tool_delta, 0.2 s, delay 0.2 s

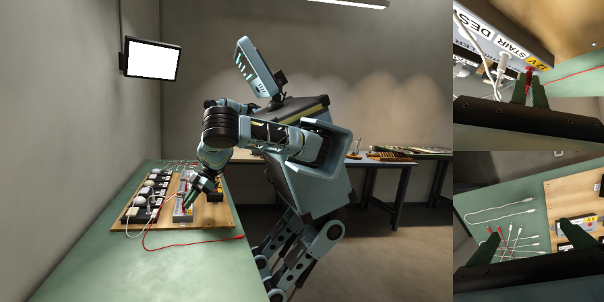R -103 224 1430, 0 100 0, 14 0 -99, 110. L -136 382 782, -52 76 -40, 61 0 -79, 11. Base. Camera 443, 1 21 98, 100 -5 0

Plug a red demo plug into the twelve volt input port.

R500500500 L504500505500500500490 B500500500
